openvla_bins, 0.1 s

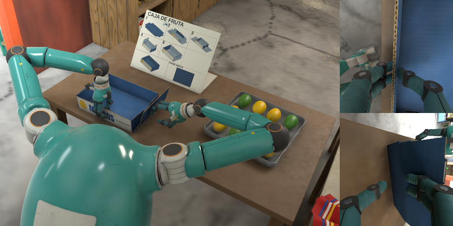R -51 13 1468, -73 14 67, -44 -84 -32, 33, tips 0 -25 145, 12 25 147, -12 25 146. L -281 4 1525, -4 77 64, 52 -53 67, 0, tips 0 7 144, 12 -6 146, -12 -6 145. Base. Camera 1839, 5 -76 -64

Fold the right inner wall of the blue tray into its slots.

120 124 132 128 128 128 68 128 128 128 128 128 128 128 128 128 128 128 128 128 128 128 0 128 128 128 128 128 128 128 128 128 128 128 128
